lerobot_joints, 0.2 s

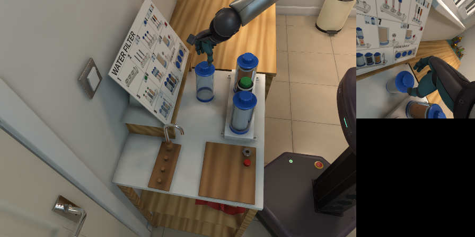R joints 47 48 52 98 91 -57 -77, 589 -166 227, 0 0 -100, 57 -82 0, 57, tips 14 11 125, 23 83 125, 7 83 125, -10 40 66, -21 39 59. Torso joints 799. Base. Camera 484 546 868, 19 -54 -82, -98 -20 -9
{"j1.pos": 46.6, "j2.pos": 48.3, "j3.pos": 51.7, "j4.pos": 98.0, "j5.pos": 90.7, "j6.pos": -56.6, "j7.pos": -77.3, "grip.pos": 59, "thumb_x.pos": 14.5, "thumb_y.pos": 11.1, "thumb_z.pos": 124.6, "index_x.pos": 23.2, "index_y.pos": 82.7, "index_z.pos": 125.4, "middle_x.pos": 6.6, "middle_y.pos": 82.7, "middle_z.pos": 125.3, "ring_x.pos": -9.9, "ring_y.pos": 40.1, "ring_z.pos": 66.1, "little_x.pos": -21.3, "little_y.pos": 38.7, "little_z.pos": 59.4, "t1.pos": 799.1, "forward.pos": 0.0, "left.pos": 0.0, "turn_left.pos": 0.0}

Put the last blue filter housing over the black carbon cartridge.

{"j1.pos": 45.7, "j2.pos": 49.8, "j3.pos": 50.4, "j4.pos": 98.2, "j5.pos": 88.8, "j6.pos": -56.0, "j7.pos": -75.3, "grip.pos": 53, "thumb_x.pos": 15.5, "thumb_y.pos": 17.0, "thumb_z.pos": 124.1, "index_x.pos": 23.2, "index_y.pos": 79.7, "index_z.pos": 125.4, "middle_x.pos": 6.6, "middle_y.pos": 79.7, "middle_z.pos": 124.8, "ring_x.pos": -10.0, "ring_y.pos": 40.0, "ring_z.pos": 65.0, "little_x.pos": -21.2, "little_y.pos": 39.0, "little_z.pos": 59.2, "t1.pos": 799.0, "forward.pos": 0.0, "left.pos": -0.1, "turn_left.pos": 0.0}
